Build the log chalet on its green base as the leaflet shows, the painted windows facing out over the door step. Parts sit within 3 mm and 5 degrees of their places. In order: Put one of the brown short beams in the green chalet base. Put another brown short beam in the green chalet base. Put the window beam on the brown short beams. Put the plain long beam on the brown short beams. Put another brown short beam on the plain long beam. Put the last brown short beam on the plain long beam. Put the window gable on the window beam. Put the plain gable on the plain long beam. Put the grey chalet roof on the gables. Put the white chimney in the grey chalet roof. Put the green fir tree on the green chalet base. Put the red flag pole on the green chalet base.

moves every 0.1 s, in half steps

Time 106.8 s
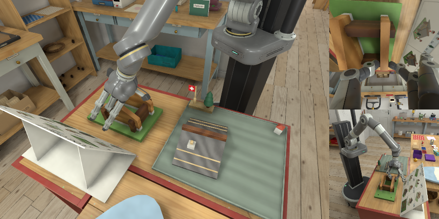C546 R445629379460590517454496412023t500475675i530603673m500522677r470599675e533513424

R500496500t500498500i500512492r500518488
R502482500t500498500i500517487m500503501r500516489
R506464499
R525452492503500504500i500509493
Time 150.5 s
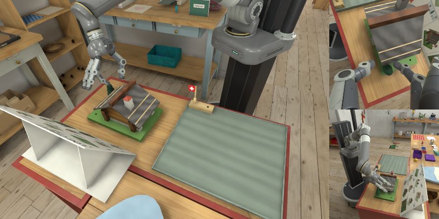C546 R434627420524591466426495433049t500463675i530625657m500535678r470624657e510530434

R536474495500502502500t500508500m500492500
R571448488503504504500t500511500m500488500
R589438485505504503500t500511500m500488500
R591448485504504501500t500501500m500498499
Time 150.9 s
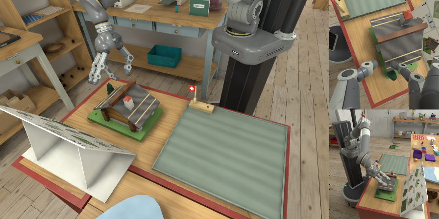C546 R447618418521592467424494435031t500471676i530625657m500525678r470624657e522517431

R593458485504504501500t500504499i500499501m500494498r500498502e595432488
R599462484507504503500t500503500i500500499m500497500r500501500
R602468481507504503500
R601474483506504501500t500503501i500501499m500498501
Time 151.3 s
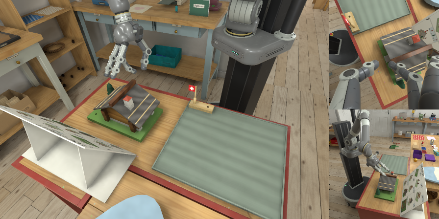C546 R467610414517593469422493438024t500475675i530622660m500522678r470625657e544502431

R601478485506504501500t500501500m500498499r500499500
R603482483506504501500t500506498i500501499m500491497r500496504e594450535
R601490483506504501500t500501500i500503497m500498500r500500501e585458542
R597496486506504501500t500505499i500501499m500494499r500497503e575460556
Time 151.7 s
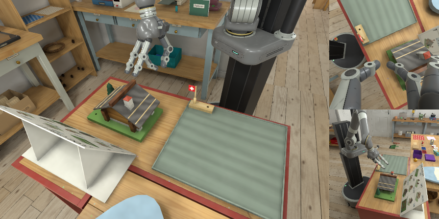C546 R489607411514595472420494441015t500478675i530620661m500516676r470623658e564491439

R597504486506504501500t500499501i500504496m500502501r500501499e559460584
R601510485506504501500i500505496m500504501r500502498
R599522486505504503500t500499501
R595534484505504503500m500503501
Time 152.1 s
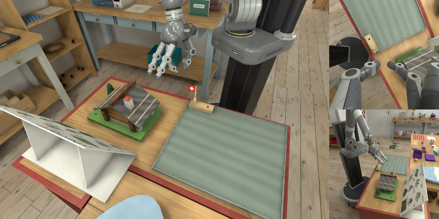C546 R511609408510596475418494444018t500478676i530623658m500519677r470624657e575483459

R577546489504504501500
R553554492
R532552495502500500500
R516544498
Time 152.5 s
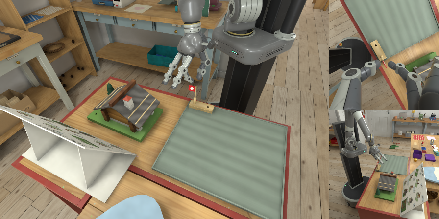C546 R524620406509597477417495445019t500478676i530625657m500520678r470625657e576483459

R504526501
hold
hold
hold
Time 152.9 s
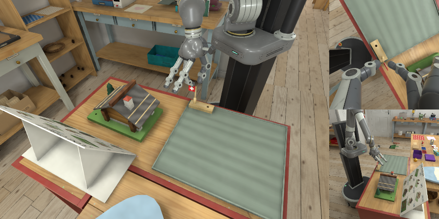C546 R524624406509597477417495445019t500478676i530625657m500520678r470625657e576484455

hold
R502518500
R502536500
R500538498
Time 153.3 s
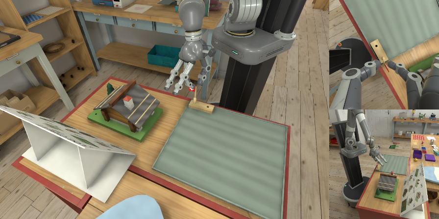C546 R525628406509597477417495445019t500478676i530625657m500520678r470625657e576486450

R500530500
R500516502
hold
hold
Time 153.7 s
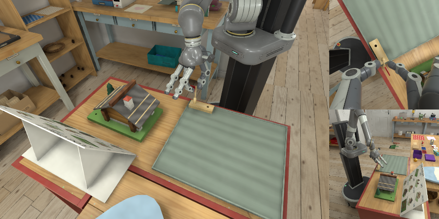C546 R524632406509597477417495445019t500478676i530625657m500520678r470625657e575487445

hold
Rt500504500m500496500
Rt500505500m500495500
Rt500505500
Rt500505500m500495500
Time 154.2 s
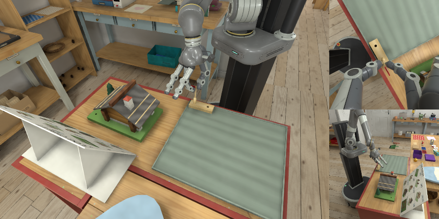C546 R524632406509597477417495445010t500483676i530625657m500516678r470625657e575487445

Rt500505500m500495500
Rt500505500m500495500
Rt500505500m500495500
Rt500502499i500499501m500496498r500499501
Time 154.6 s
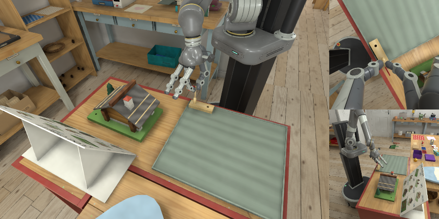C546 R524632406509597477417495445002t500487676i530625657m500512679r470625657e575487445

Rt500506497i500495504m500489495r500495505
Rt500510495i500493506m500483492r500493506
Ri500493506m500483492r500493506
Rt500511495i500492506m500483492r500492506
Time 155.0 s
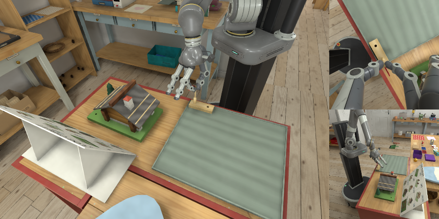C546 R524632406509597477417495445000t500487675i530618663m500511678r470618663e575487445

Ri500492506r500492506
Ri500492506r500492506
Ri500492505r500492505
R500498500i500492505r500492505
